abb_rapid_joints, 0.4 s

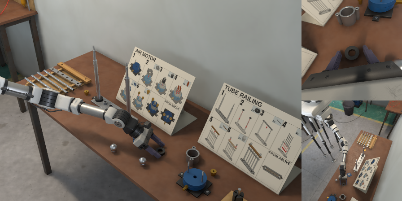R joints 16 55 67 61 141 40 -14, 761 -589 11, 38 -67 -64, -87 -50 1, 66. Torso joints 659. Base. Camera -95 -1387 1117, 58 57 -58, 70 -71 0
MoveAbsJ [15.6,54.9,66.9,60.6,141.2,40.1,-13.9], vmax, fine, tool0;
g_MoveTo 66.2;
Set_torso [659.2];
Set_base [0.0,0.0,0.0];

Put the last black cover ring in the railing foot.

MoveAbsJ [15.6,54.9,66.9,60.7,141.7,40.3,-14.5], vmax, fine, tool0;
g_MoveTo 30.2;
Set_base [0.0,0.1,0.0];
